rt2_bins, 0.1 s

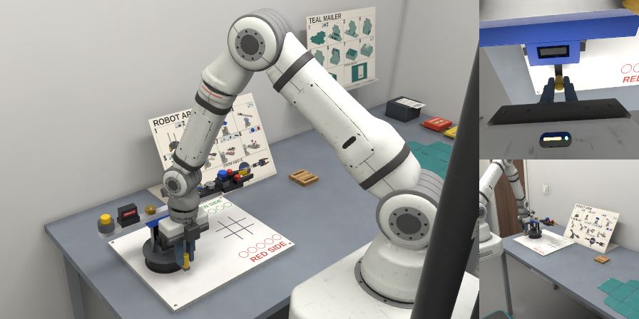R 500 200 80, 0 0 -100, -1 -100 0, 18. Base. Camera -296 705 827, 68 -57 -45, -63 -77 2

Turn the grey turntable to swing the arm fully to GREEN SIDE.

0 128 122 128 128 128 141 255 128 128 128
